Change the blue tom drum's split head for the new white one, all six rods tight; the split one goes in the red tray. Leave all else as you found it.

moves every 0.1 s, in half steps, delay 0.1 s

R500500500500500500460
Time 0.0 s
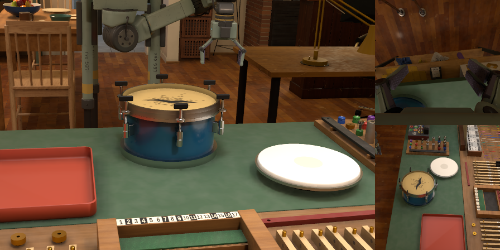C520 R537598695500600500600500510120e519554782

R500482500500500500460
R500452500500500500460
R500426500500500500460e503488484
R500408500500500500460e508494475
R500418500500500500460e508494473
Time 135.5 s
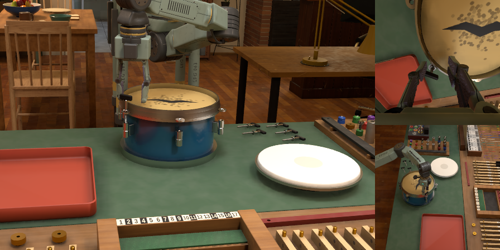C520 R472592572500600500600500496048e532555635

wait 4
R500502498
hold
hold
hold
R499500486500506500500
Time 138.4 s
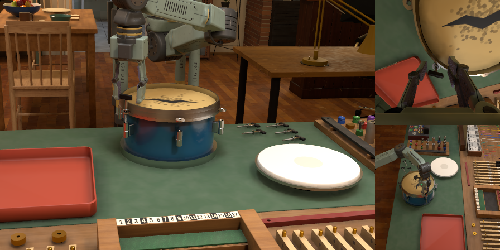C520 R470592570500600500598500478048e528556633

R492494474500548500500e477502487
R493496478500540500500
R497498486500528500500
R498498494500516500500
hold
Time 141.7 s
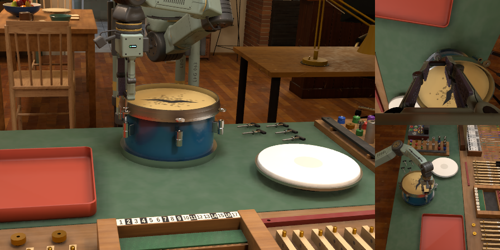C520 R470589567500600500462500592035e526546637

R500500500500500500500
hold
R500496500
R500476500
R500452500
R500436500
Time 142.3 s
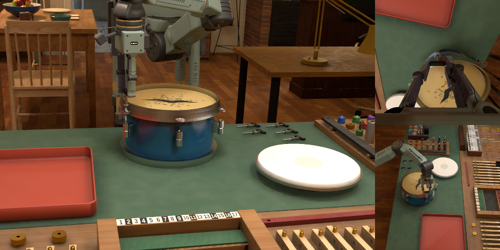C520 R470584567500600500462500592035e525544637

R502434502500502500500
R511450507500514500500
R525468512500530500500
R548486523500556500500e538500522
R564494532500578500500e558508530
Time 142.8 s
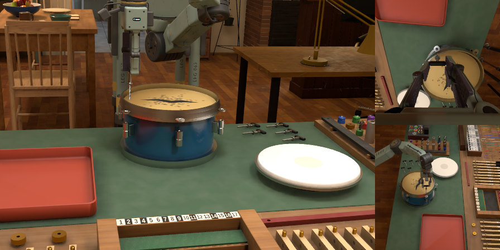C520 R475573570500600499483500599035e526541640

R575500539500592500500e566516532
R577500541502596498500e566522534
R577502541502596498500e562526534
R579500541502600500500e561530536
R579500541502598500500e557532536
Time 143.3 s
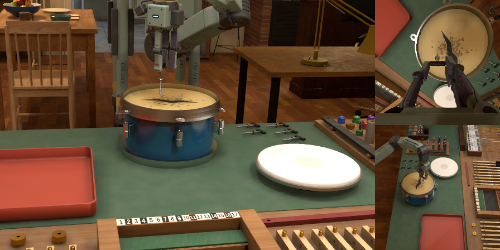C520 R496573581500600499564501577035e543547649

R579500539500598498500e553518545
R579502541500598498500e550508553
R577500541502598498500e542494561
R579500541502600500500e540498561
R577500539502598500500e536498560
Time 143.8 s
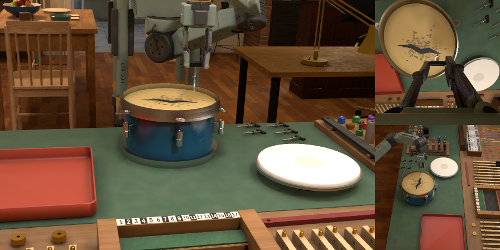C520 R516573591500600500600500499035e556549663

R577500539500596500500e532498562
R577502539500596498500e530504558
R579516541500592498500e530506564
R579534537502582498500e532514562
R572560529502556500500e528514562
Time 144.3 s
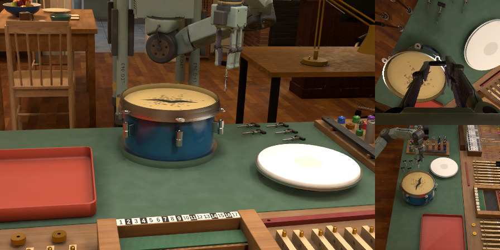C520 R537576601500600500567500426035e565551680

R563584520500530500500e528528554
R553598515500512500500e527542542
R545602511e526554530
R533604508e524556524
R520596503e517550517
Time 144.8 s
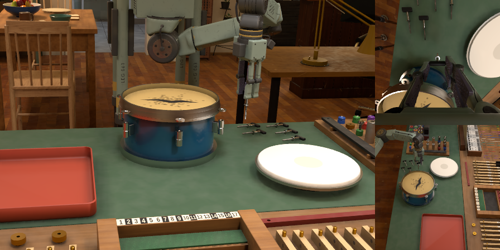C520 R550601605500600500556500417035e572562690

R510576501
R504556502
R500536500
R498524500
hold
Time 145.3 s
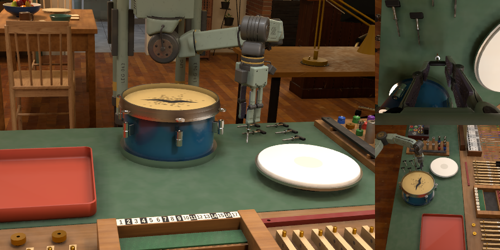C520 R551615606500600500556500417035e574570692

R500504500
hold
hold
R506502504
R515502509
R523504515
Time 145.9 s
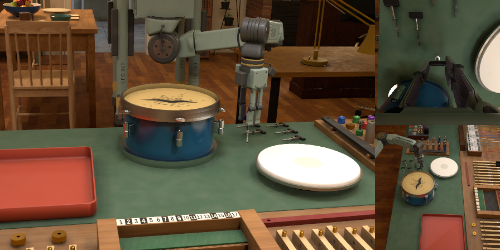C520 R553615606500600500556500417035e574570693

R525508516e504500524
R529514520
R532520522
R534526524
R532532522500500500505
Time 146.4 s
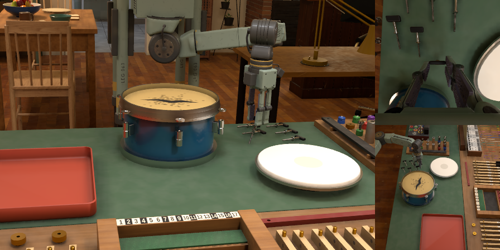C520 R560618611500600500556500417035e575572699

R529536520
R525536516
R521538513e503516518
R517538511e501510514
R511534507
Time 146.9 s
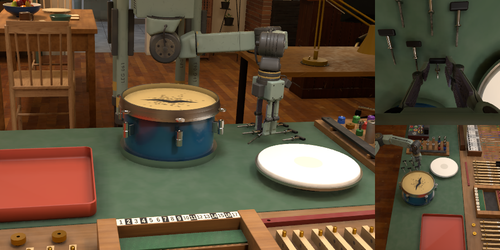C520 R566628616500600500556500417035e576577705

R506530504
R504520502
R502514502500500500510
hold
hold
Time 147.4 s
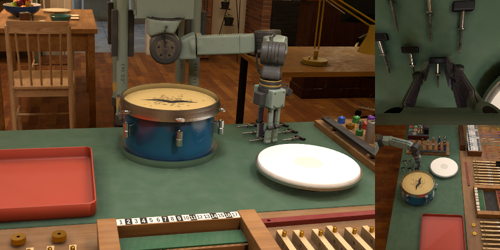C520 R567633616500600500556500417040e577580706

hold
hold
hold
R500476500
R500452500
R500434500
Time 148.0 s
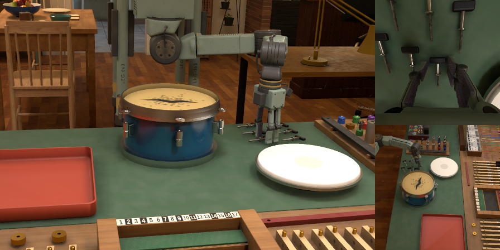C520 R567630616500600500556500417045e576578706

R500430500e496460494
R500444500
R500462500
R500482500
hold
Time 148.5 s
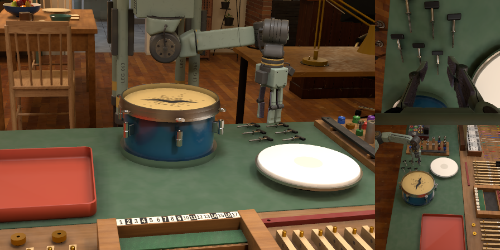C520 R567616616500600499556500417045e576571705

hold
R500500500
B499499500
B494496500
B486491500
B475485499
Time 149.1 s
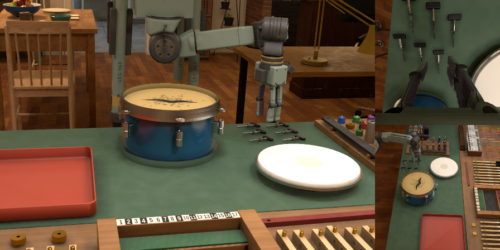C520 R566616618500600500556500417045e573571707

B465478499
B457473499
B450468499
B445466499
B443464499
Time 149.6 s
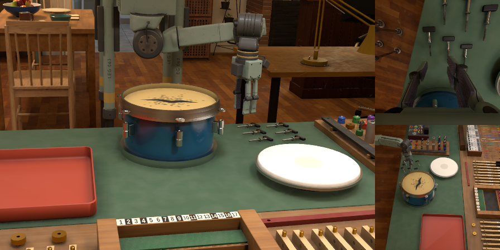C520 R546615637500600500555500417045e554571726

B443464499
B445465499
B449468499
B454471499
B462476499
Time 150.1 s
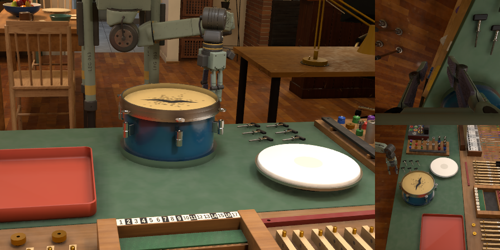C520 R522615661500600499555500417045e531571749

B471482499
B481488499
B491494500
hold
hold
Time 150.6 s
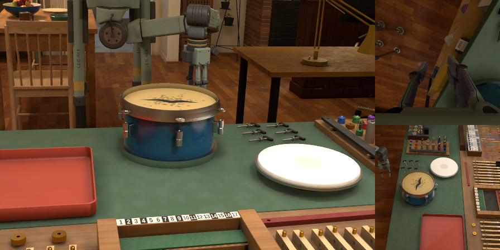C520 R514615668500600499555500417045e523571757

hold
hold
hold
hold
R487476489
R472452476498500498497
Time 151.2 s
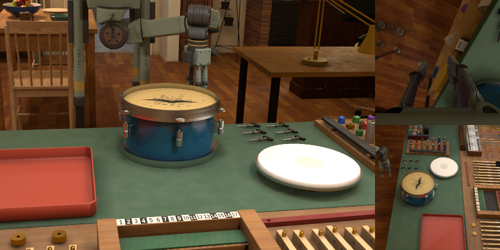C520 R514614667500600500555500417045e523570755

R455436461492500495500
R443432450485500491500e486454463
R432442442477500485500
R426454439471500480500
R424464439466500478500
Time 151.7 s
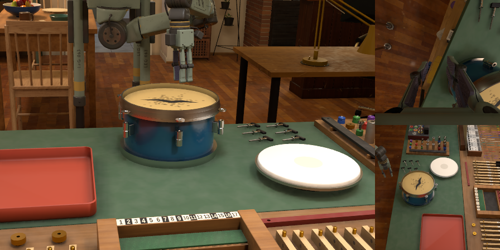C520 R498598654511598484554481418042e520561747

R426468439464498476500e486470471
R424468439464498476500e482462467
R428470443466500478500e479470459
R432472444467502480500e484498447
R436476444469500480500e484504441
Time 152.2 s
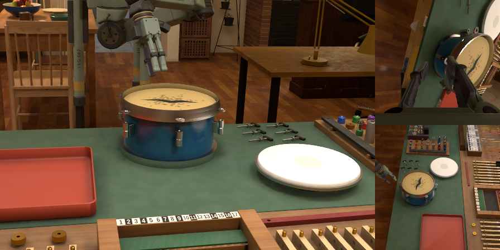C520 R479590638530584455547446430042e515554736

R450490445473500484500
R471506450481500487500
R493520460489500493500
R506524472
R507516486498500500500
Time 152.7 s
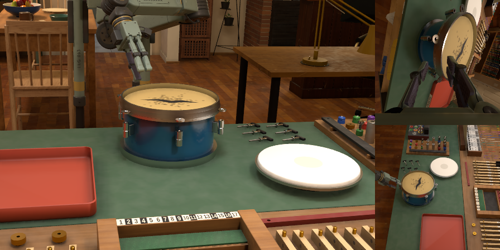C520 R472592627538574444541432439042e512555725

hold
hold
hold
hold
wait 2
R507514489
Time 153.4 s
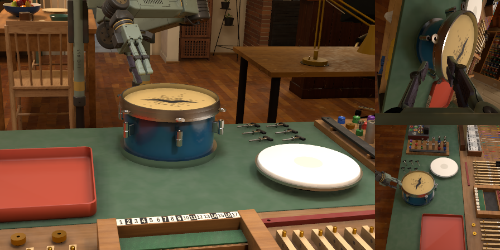C520 R473592626538573443541432439042e512556725

R515528481500502500500
R517532477
R515528479e502510494
R511524483
R509520485
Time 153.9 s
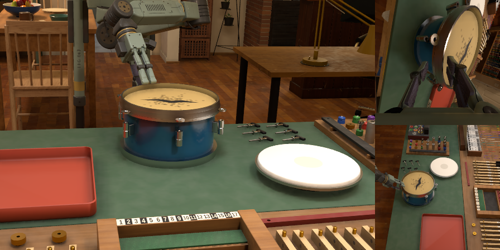C520 R476599621537573443541432439042e513559724

R507512491
hold
hold
R498500500500500500460
R500500500500500500460
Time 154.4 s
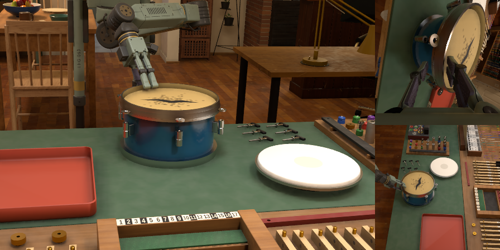C520 R477601620537573443541432439042e513560723

R500500500500500500460
R500500500500500500461
hold
hold
hold
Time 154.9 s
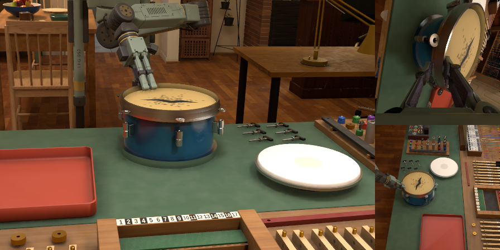C520 R477601620537573443541432439026e513560723

hold
hold
hold
R498486500
R500470502
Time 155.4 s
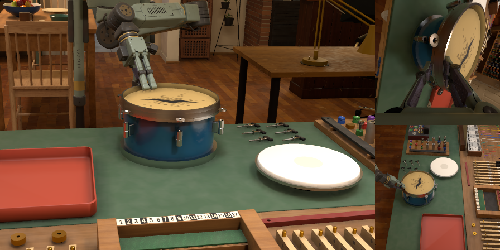C520 R477600620537574444541433438025e513560723

R506454502
R514452507
R536462522e513486541
R563480536e524498565
R583494547e531512582
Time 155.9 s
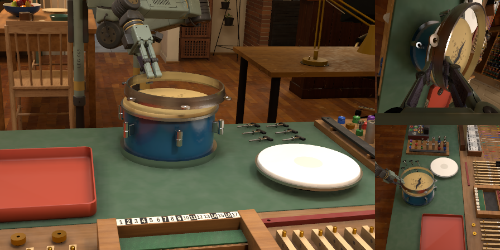C520 R484592624536574444541433438025e515557731

R596500552e532522590
R598500556e526522592
R598500556496496496500e520522591
R598498556e516526589
R600498556e510524586
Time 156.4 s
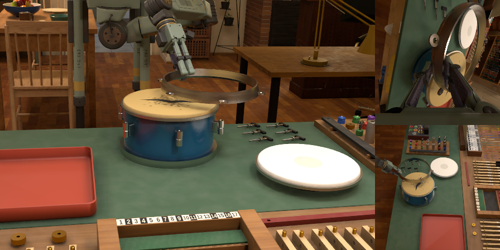C520 R510592638537574443541432439025e522564755

R598500556e505526582
R598500556e501526576
R598500556e499528570
R596500554496496496500e496526562
R592504552e494524557
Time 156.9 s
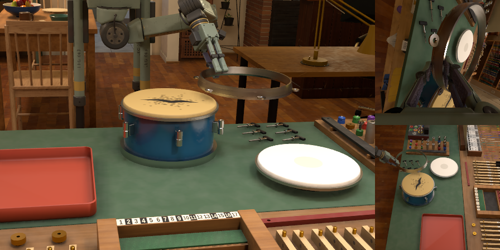C520 R536593653537574444541432439025e522571774

R581512547e493524549
R565532536
R542554523
R519582511
R506598504498500496500e499554512
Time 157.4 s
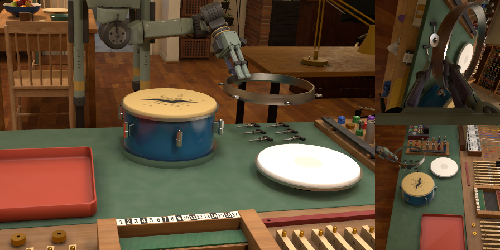C520 R551605661538573444542432440025e522581783

R498600500
R498590502
R498572502
R498546500
R498520500
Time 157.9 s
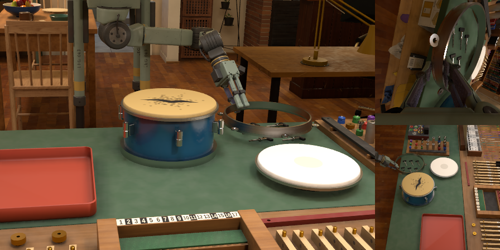C520 R550626661539573444541432440025e521593785

R500504500
hold
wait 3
R500496500496502498500
hold
hold
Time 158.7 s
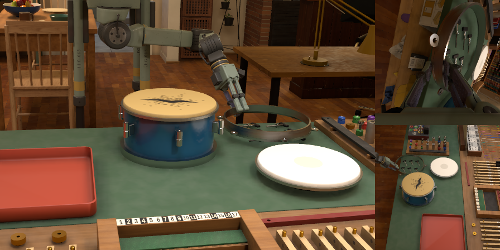C520 R550627661538573443541432439025e521594785

R500496500
R500496500
hold
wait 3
R500514502
R498528502e496510506
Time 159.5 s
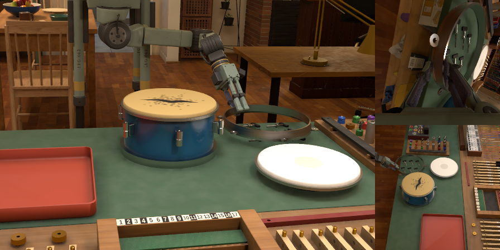C520 R551627661538573443541432439025e521594785

R498530502e496510504
R500518502500500500517e498510502
hold
hold
hold
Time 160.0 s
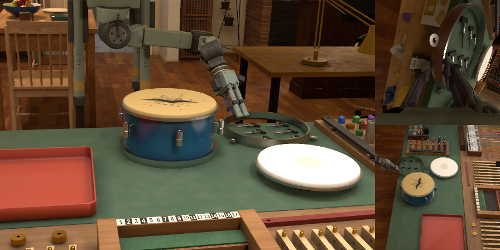C520 R551632661538573443541432439035e520596785

R500502500500500500500
hold
hold
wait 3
R498502500
hold
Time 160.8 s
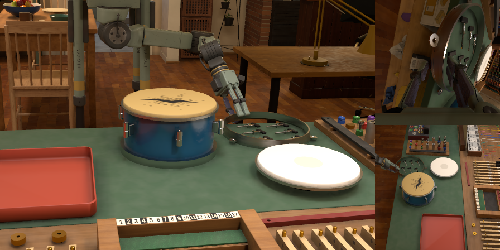C520 R550633661538573443541432439042e520596785

R500502500
hold
hold
R489480517
R476458532500500500491
R464446532498500498500
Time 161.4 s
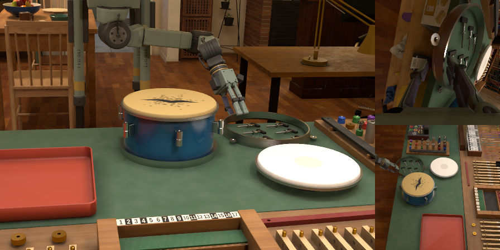C520 R548629664538573443541432440042e520594789

R453450519498502498500
R437458492494504496500
R420462471490504495500e507490482
R411466458488504495500e512492465
R405466452487506493500e515496457
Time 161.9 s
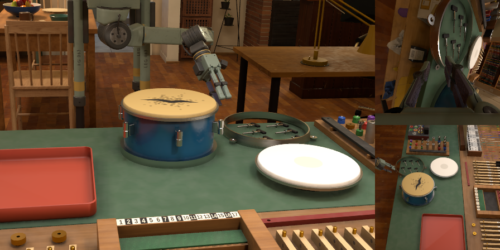C520 R530618661539568437537426443033e520591788

R403464450487506493500e517494447
R403468452487504493500e516496435
R403466450486504493500e515492427
R401468450486506493500
R405466452487506493500
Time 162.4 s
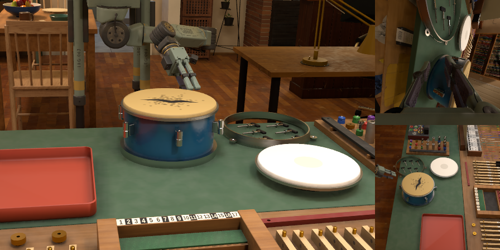C520 R505609649540557428529418451033e524589770

R401464450487506491500
R401466450487504491500e499478390
R405468450487504493500e493474390
R423472451487504493500
R443480450490504495500
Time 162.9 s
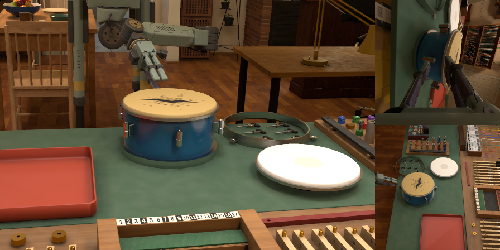C520 R480600636541545421521411460033e523584743

R473494456494502496500
R494502462
R505502480
hold
R500500500
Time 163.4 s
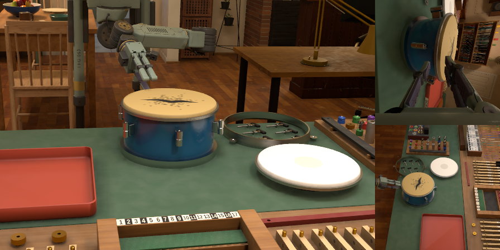C520 R477599628541542419519409462033e521584735

hold
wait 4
R507506487
R513510477
R513512477
R509510483
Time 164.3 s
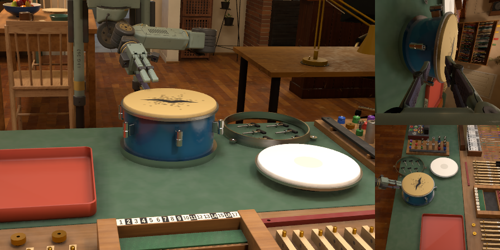C520 R479601625541542419519409462033e521585734

R507508486
R507506487e498496496
R503504492
hold
hold
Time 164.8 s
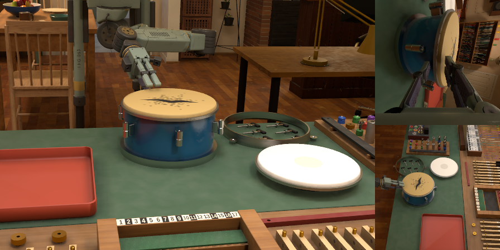C520 R480602622541542419519409462033e521585733

R500500500500500500467
hold
hold
hold
hold
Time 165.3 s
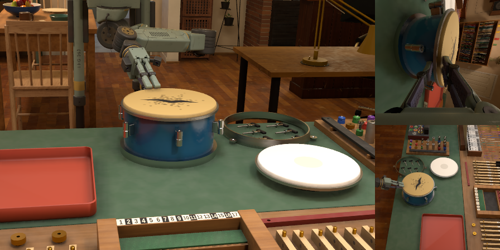C520 R480602622541542419519409462020e521585733

hold
hold
hold
hold
hold
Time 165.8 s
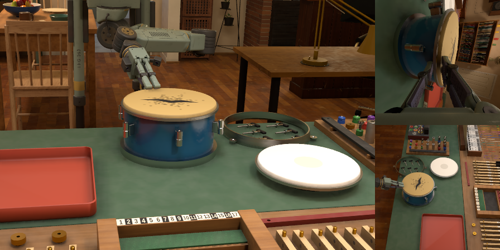C520 R480602622541542419519409463019e521586733

R500486500
R500470500
R502452500
R502440496
R505428492
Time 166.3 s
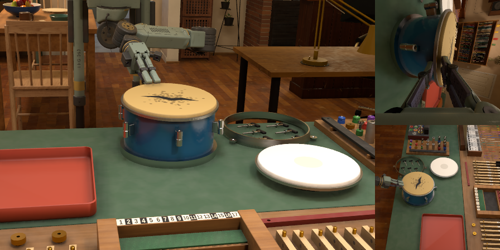C520 R480595622541542419519409463018e520581733

R507424486e493458490
R509424481e491452491
R509422479
R505422488
R502424494
